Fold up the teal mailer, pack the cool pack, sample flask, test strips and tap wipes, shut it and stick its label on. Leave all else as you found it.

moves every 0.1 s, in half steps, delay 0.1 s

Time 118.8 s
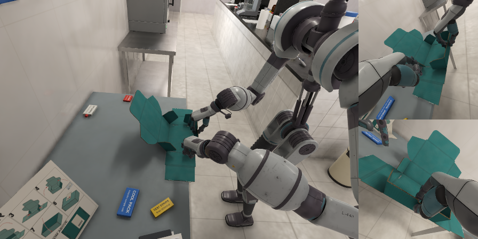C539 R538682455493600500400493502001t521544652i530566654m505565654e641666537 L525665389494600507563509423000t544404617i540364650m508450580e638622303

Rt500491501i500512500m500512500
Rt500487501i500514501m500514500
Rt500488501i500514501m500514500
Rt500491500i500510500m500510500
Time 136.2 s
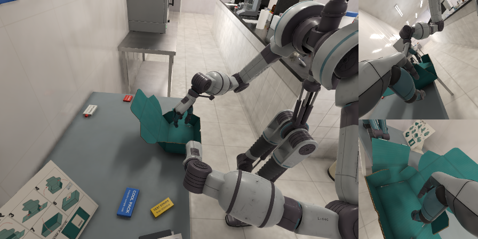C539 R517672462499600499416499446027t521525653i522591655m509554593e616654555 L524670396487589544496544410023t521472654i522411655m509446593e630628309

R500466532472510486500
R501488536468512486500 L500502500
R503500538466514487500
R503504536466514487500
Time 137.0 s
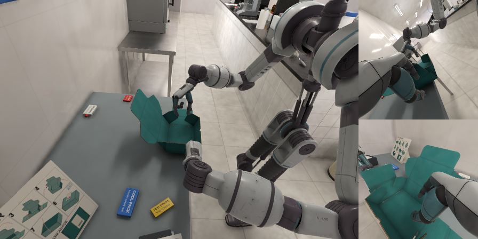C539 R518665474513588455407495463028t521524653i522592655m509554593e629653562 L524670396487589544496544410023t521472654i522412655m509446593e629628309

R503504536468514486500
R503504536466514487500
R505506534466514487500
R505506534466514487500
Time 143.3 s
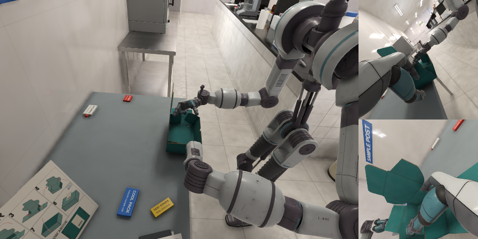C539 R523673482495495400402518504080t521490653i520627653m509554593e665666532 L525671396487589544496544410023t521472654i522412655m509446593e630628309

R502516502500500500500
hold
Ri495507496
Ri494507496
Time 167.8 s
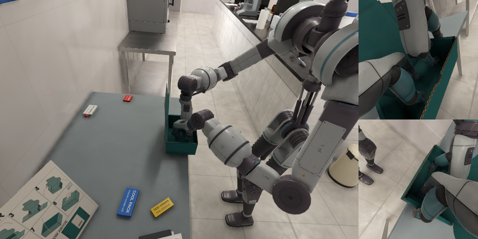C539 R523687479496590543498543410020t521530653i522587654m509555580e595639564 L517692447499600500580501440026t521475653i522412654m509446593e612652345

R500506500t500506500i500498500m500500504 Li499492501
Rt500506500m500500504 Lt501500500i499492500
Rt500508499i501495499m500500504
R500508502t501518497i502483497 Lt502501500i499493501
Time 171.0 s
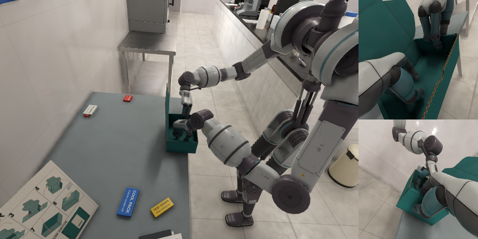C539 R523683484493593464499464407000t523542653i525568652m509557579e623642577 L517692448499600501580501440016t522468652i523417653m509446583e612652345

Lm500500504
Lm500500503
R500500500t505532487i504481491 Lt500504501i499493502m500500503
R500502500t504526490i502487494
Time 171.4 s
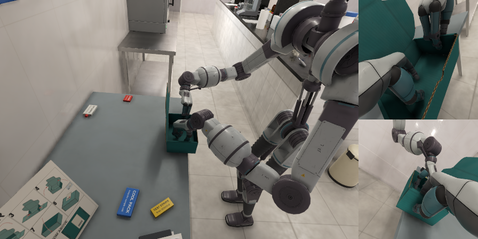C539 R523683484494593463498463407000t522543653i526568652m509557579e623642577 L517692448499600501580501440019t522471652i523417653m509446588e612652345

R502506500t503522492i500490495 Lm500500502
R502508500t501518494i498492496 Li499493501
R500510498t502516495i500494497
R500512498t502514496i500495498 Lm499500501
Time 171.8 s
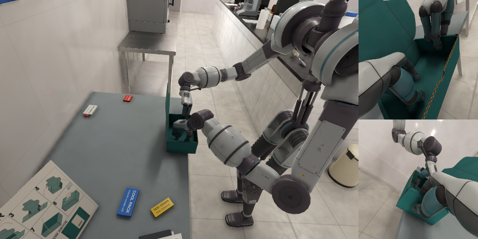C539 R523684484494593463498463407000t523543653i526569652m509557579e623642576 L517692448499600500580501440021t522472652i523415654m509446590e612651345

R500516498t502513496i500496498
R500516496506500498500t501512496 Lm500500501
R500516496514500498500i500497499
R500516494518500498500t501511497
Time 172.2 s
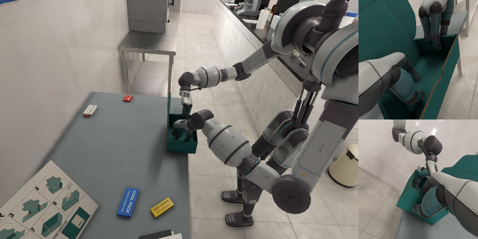C539 R523684484494594465498465406000t523543653i525570652m509557578e623642576 L517692447499600500580501440021t521472652i523414654m509446591e612651345

R500516494518500498500t501510497
R498516494516500498500
R498518494516500498500
R500518494516500498500t499511497i500497499
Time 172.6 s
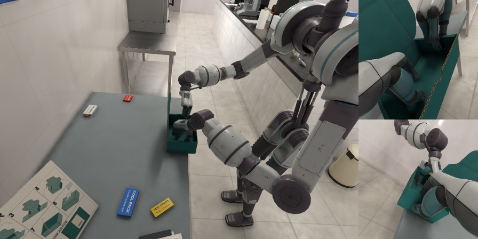C539 R523684484494597476498476403000t523544653i525571652m509556576e619640577 L517692447499600500580501440021t521472652i523414654m509446591e612651345

R500518494516500498500
hold
hold
hold
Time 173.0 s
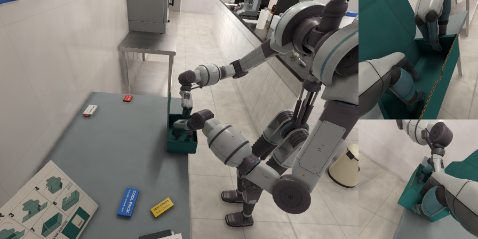C539 R524685484494598484498483401000t523544653i525571652m509556576e617639578 L517692447499600500580501440021t521472652i523414654m509446591e612652345

R498510498t501519493i502489496m500500504 L500512500
R494502496t502530488i504478491 L496510498
R474500494t503533486i505476489 L476510498
R450502495i505475489m500500502 L452510497
R436502495t503533485i505475488 L438510497
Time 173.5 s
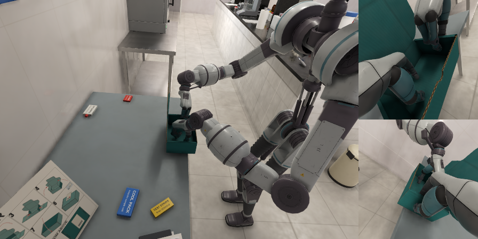C539 R521684483494599484498484401000t523546653i525570652m509556578e615639577 L514692447500600500580500440025t522475653i523414654m509446591e611652345

R434502495 L434510495
R438502497i505474488 L438510495
R442502497 L442510497
R448502497 L450510497
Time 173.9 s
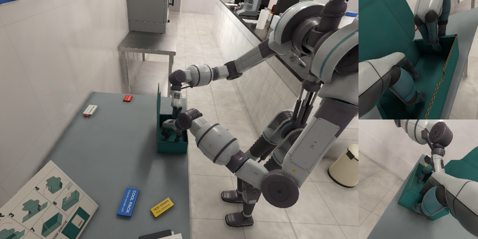C539 R508684483495599484498484401000t522546653i525570653m509556578e605639571 L501692446500600500580500440026t522476653i523413654m509446591e603650349

R460504497 L460510497
R478504498 L478510498
R492502500
L500510500
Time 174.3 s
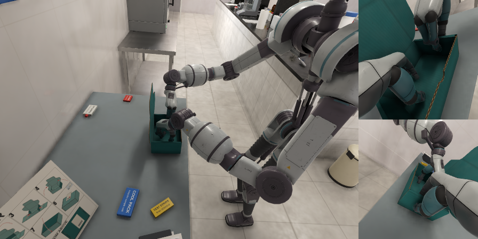C539 R501684482495599484498484401000t522546653i525570653m509556578e599639567 L494692446500600500580500440026t522476653i523413654m509446591e597648352

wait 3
R502504500
hold
R502506500
hold
hold
Rt502517494i502486495
Rt501500500i500499500m500500501
Rt500499500i500501500m500500501
Rm500500501
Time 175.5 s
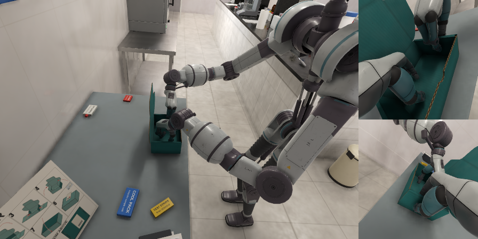C539 R501684482494599484498484401000t522545653i525571653m509556578e599639567 L494692446500600500580500440026t522475653i523412654m509446591e597648352

Rt500500499m499500500
Ri500501500m499500500
Rt500496500i499505500m500500501
Rt500488500i498513501m500498507
Rt500485500i498515501m500496509
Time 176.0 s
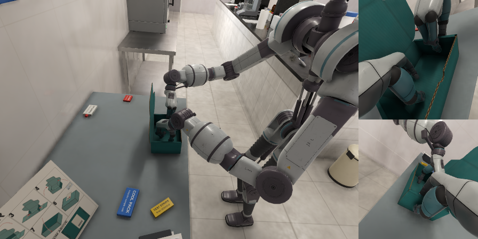C539 R501684482495599484498484401002t522543652i524573653m509556578e599639567 L494692446500600500580500440026t522475653i522412654m509446591e597648352

Rt500486500i498515501m500499510
Rt500490501i499512501m500500510
Ri499506501m500501510
Ri500502500m500501511
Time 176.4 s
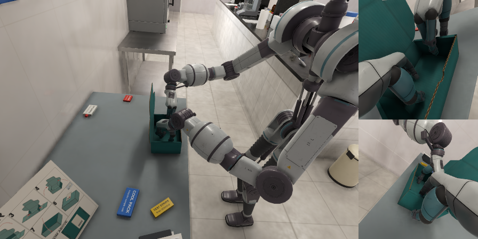C539 R501684483494598484498483401026t522526653i522592655m509553585e599639567 L494692446500600500580500440026t522475653i522412654m509446591e597648352

R500512498502498498500t500499500i500499500m499502512
Ri500498500m499503512
Ri500499500m499504512
R498492494m499506511 L500486500
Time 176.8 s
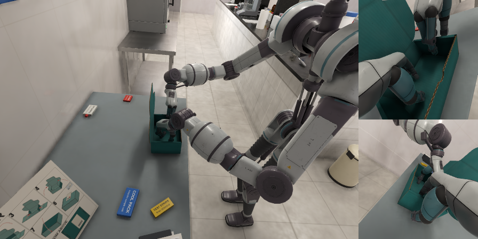C539 R501683483494598484498483401029t522523653i522594655m509551591e599639568 L494692446500600500580500440025t522475653i522412654m509446591e597648352

R498448494m499507511 L500442500500498500500
R500418502504506498500m500504508 L496396498500498500500t500501500i500498500m500500502
R508416522504520498500m501498498 L498378498500498500500
R521450538504532494500m501497491 L512398482
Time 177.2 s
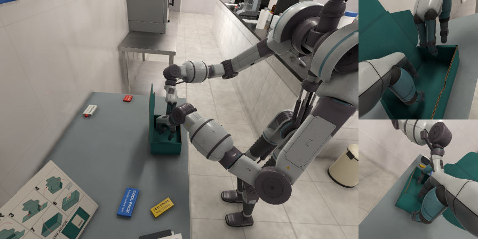C539 R500673482494599485497484401032t522523653i522593655m508558603e598636570 L494681446499600500581501441027t522475653i522409654m509446592e595647350

R525470544504538494500m500498491 L525426452
R523478544504538494500m500500496 L531450418
R521480542504538496500m500500498 L534470395
R521482542504540494500 L538482387
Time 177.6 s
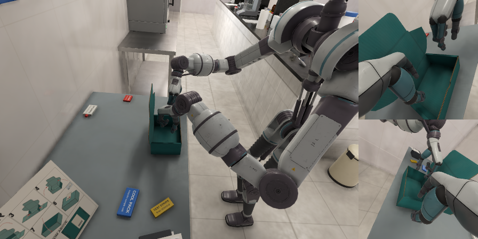C539 R505665491495599489472488405031t522523653i522593655m509555594e606633579 L498664437499600500581501441028t522476653i522409654m509446593e595641342

R521482544504540494500 L540484389
R521482546504540496500 L540484391
R523482544506540496500 L540484391
R519486534504530496500 L531488412
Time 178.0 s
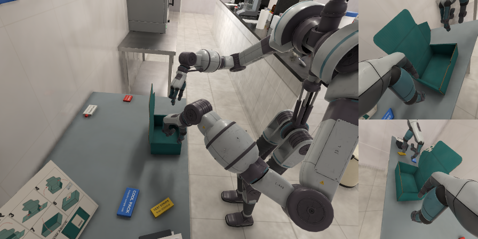C539 R509661500496600493446492416031t522523653i522593655m509555593e616630587 L506660415499600500581501441028t522476653i522409654m509446593e607634323

R508494516502514498500 L515494454
R500502504
hold
L498504502
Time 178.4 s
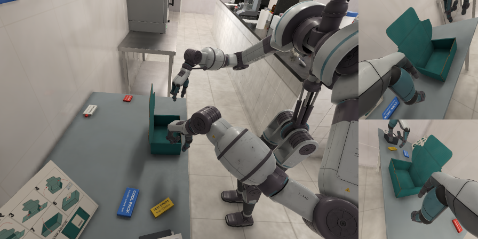C539 R511658504496600495434494425031t522523653i522593655m509555593e620629590 L510658403499600501581501441028t522476653i522409654m509446593e614628313

hold
hold
R504500498 L504502498
L502504498
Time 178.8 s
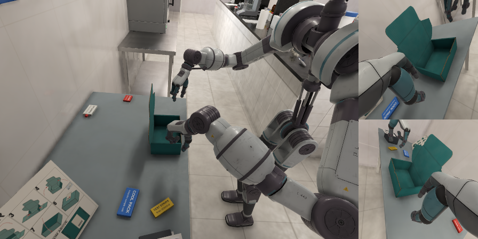C539 R511659505496600495435494424031t522523653i522593655m509555593e620629590 L510658403500600500581500441028t522476653i522409654m509446593e614628314

hold
hold
R502500500
R502500500
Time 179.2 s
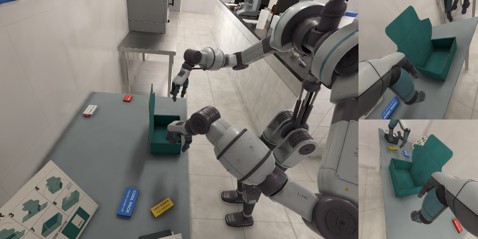C539 R511659505497600495435494424031t522523653i522593655m509555593e620629590 L510658403500600500581500441028t522476653i522409654m509446593e614628313

Lt500504501i500494502m499500505
Lt500516502i501484502m499497523
L500500500t500525501i505471500m497473549
Lt500528499i506470497m497434552
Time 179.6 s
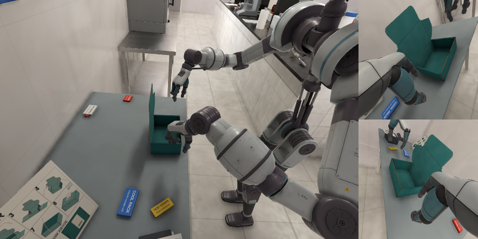C539 R512658505497600495435494424031t522523653i522593655m509555593e620629590 L510658403500600500581500441045t521486655i523396656m508445610e614628313

Lt500523497i506480497m499437533
Lm500457509
Lm501480500
hold
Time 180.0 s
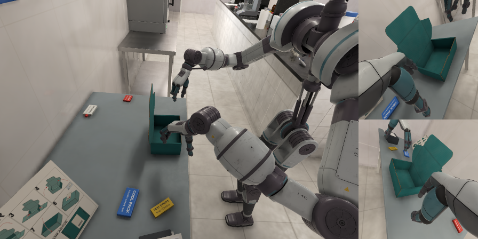C539 R512658505497600495435494424031t522523653i522593655m509555593e620629590 L510658403500600500581500441119t521513652i530370653m506376655e614628313

Lm500496500
Rt499496501i500505501m500500505
Rt499485502i501517502m499503524
Rt500474501i505526501m497528550
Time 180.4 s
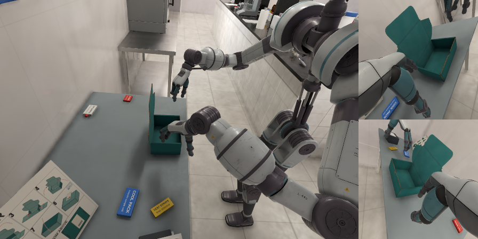C539 R512658505497600495435494424035t521520654i522597656m509554597e620629590 L510658403500600500581500441119t521514652i530370653m506370655e614628313

Rt501473498i506528497m497566552
Rt501479497i507518497m499562532
Rm500542509
Rm500519500
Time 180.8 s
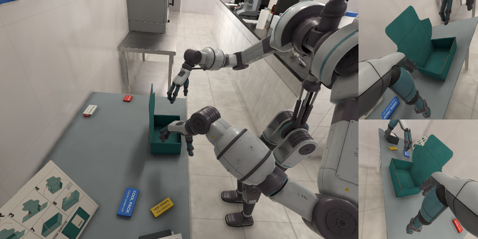C539 R512659505497600495435494424112t522490653i529627654m506617655e620629590 L510658403500600500581500441119t521514652i530370653m506370655e614628313

hold
hold
hold
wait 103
R534504523502510498500 L474508468500492500500t500499500i500505501m500502500
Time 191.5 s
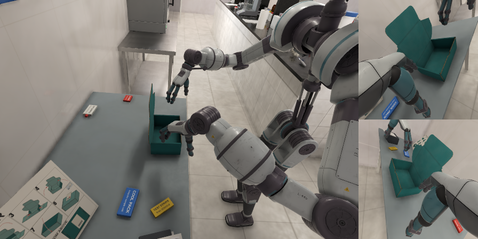C539 R512659505497600495435494424119t522487652i530629654m506630655e620629590 L510658403500600500581500441119t521514652i530370653m506370655e614628313

R569508547504520498500e581480541 L445518439500486500500t500495501i500509501m500505500
R589508559504524498500 L431520423500484500500t500492501i500511501m500508500
R591508557502524498500 L433518425500484500500t500490501i500510500m500510500
R585506557502522496500 L431518423500484500500t500490500i500510500m500510500
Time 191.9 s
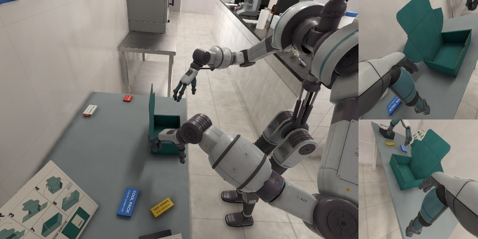C539 R525660514497600498425497434119t522487652i530629654m506630655e633625597 L500662391500600501586500448107t522507653i530382655m506377655e614627313

R581510555502522496500 L433522427498484500500t500490500i500504500m500511500
R575508551502522496500e579420551 L439520431498484502500t500494500i500505500m500511500
R571508547502520496500e559386563 L443516439498486502500t500494500i500504500m500505500
R559506539502514498500e533380558 L445516439498486502500t500498500i500501500m500500499
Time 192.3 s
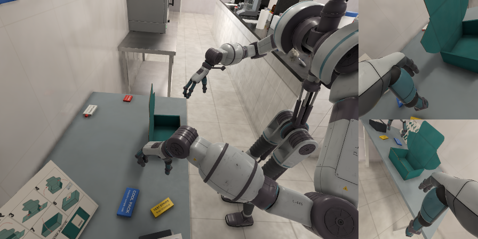C539 R542661525499600499416499447119t522487652i530629654m506630655e653612607 L487666377500600501591500458085t522496653i530390655m506391655e610626313

R532504522502508498500e512428532 L439520433498486500500t500488500i500506500m500503499
L433524427498484500500t500498500i500501500m500502500
L429520423500484502500t500493500i500505500m500503500
L431520423500484502500t500503500i500498500m500500501
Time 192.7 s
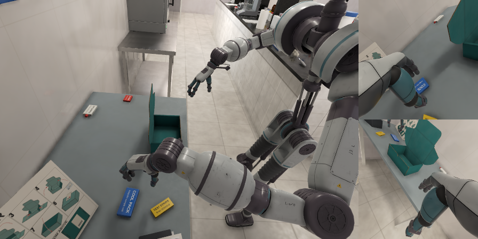C539 R548662529500600500413500451119t522487652i530629654m506630655e658596615 L474669362501600501595499468075t522489653i529394655m506393654e605625315

L433520423498484502500
R502500500 L441516437498486502500
L467510464498492502500
hold
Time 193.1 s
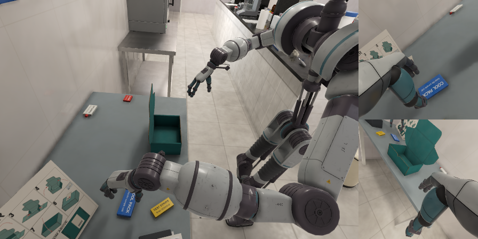C539 R548662529500600500413500451119t522487652i530629654m506630655e658597615 L461673348501600501598499478078t521491653i529392655m506392655e598625319

hold
hold
hold
hold
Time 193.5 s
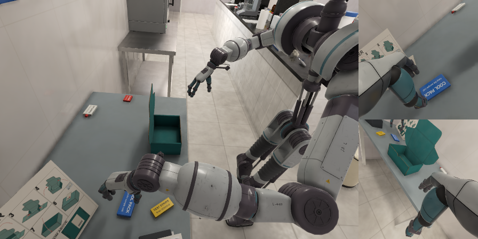C539 R548662529500600500413500451119t522487652i530629654m506630655e658597615 L461673348500600500598500478078t521491653i529392655m506392655e597625319

R498500500 L496500502
R496500500 L496498502
R498500500
hold
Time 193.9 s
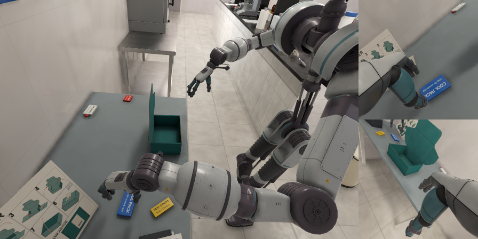C539 R547662529500600500413500451119t522487652i530629654m506630655e657597615 L460673348500600500598500478078t521491653i529392655m506392655e597625319

hold
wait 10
L504530524
L509560544
L509578544
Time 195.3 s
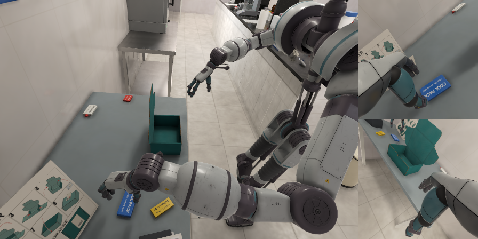C539 R547662529500600500413500451119t522487652i530629654m506630655e657597615 L460674349500600500598500478078t521491653i529392655m506392655e597625320

L504566522
L502552508
L502540500
L500530500
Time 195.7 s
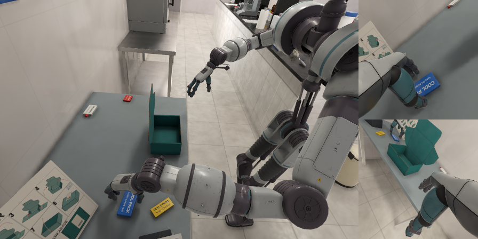C539 R547662529500600500413500451119t522487652i530629654m506630655e657597615 L462689355500600500598500478078t522491653i529392655m506392655e598631325

L500526502
L500516502
hold
hold
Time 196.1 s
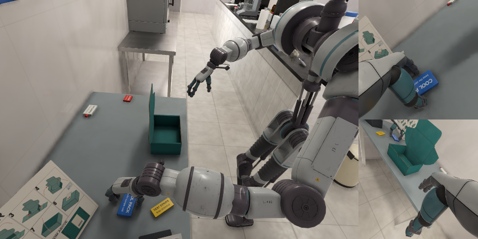C539 R547662529500600500413500451119t522487652i530629654m506630655e657597615 L461693355499600500598501478078t522491653i529392655m506393654e598632326

hold
Lt500501500m500498500
hold
L502506500
hold
Li501501500
hold
Lm500498501
hold
Lt500502500
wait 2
L500502500
hold
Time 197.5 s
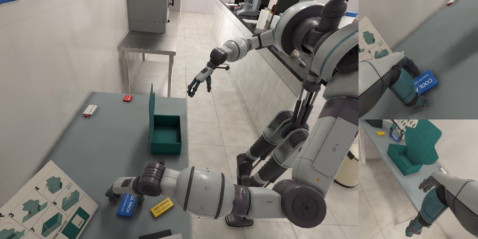C539 R547662529500600500413500451119t522487652i530629654m506630655e657597615 L462693355499600500598501478079t521493653i530393655m506392654e599632326

Lt500499500
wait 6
Lm501498501
Lt500498500i500502500m500501500
Lt500495500i500505500m500505500
Lt500495500i500505500
Lt500495500i500505500m500505500
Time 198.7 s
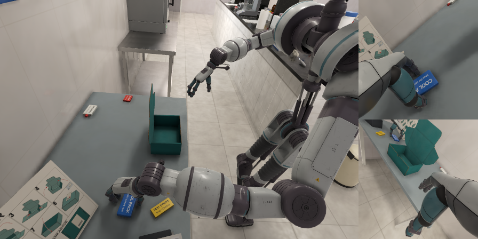C539 R547662529500600500413500451119t522487652i530629654m506630655e657597615 L461693355499600500598501478073t522489653i530396655m506394655e598632326

Lt500496500i500505500m500505500
Lt500496500i500505500m500505500
Lt500496500i500505500m500505500
Lt500496500i500505500m500505500
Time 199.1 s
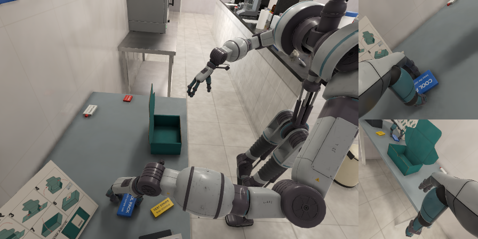C539 R547662529500600500413500451119t522487652i530629654m506630655e657597615 L461693355499600500598501478062t522484653i530402655m506399654e598632326

Lt500496500i500505500m500505500
Lt500501500i499500500m500505500
Lm500505500
Lm500505500
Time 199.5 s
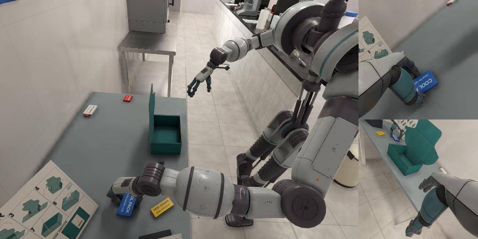C539 R547662529500600500413500451119t522487652i530629654m506630655e657597615 L462693355500600500598500478057t522483653i530405655m506405654e598632326

Lm500505500
Lt500497500i500501500m499500500
Lt500492500i500504500m500500499
Lt500487499i500507499m500501499
